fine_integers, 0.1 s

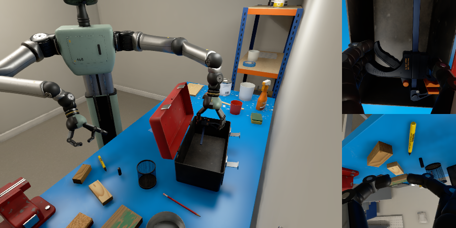R 560 -54 111, 58 25 -78, -29 95 9, 23, tips 0 -21 129, 23 102 129, 0 19 130, -23 103 129. L 645 555 162, 25 -13 -96, -59 -81 -4, 100, tips 0 63 145, 23 -48 147, 0 -55 147, -23 -60 146. Camera 1376 138 714, -82 24 -51, 28 96 0
56014,-5425,11140,-3300,24537,2413,2289,0,-2115,12904,2303,10245,12903,0,1944,13048,-2303,10274,12894,64452,55527,16166,29059,-9629,4408,9956,0,6275,14514,2303,-4786,14741,0,-5451,14694,-2303,-5991,14597

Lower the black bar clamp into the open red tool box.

56015,-5407,11146,-3299,24534,2418,2278,0,-2158,12907,2303,10271,12880,0,1939,13057,-2303,10313,12823,64563,55451,14827,29051,-9478,4515,8427,0,3145,14602,2303,-3929,14753,0,-3604,14704,-2303,-3266,14687
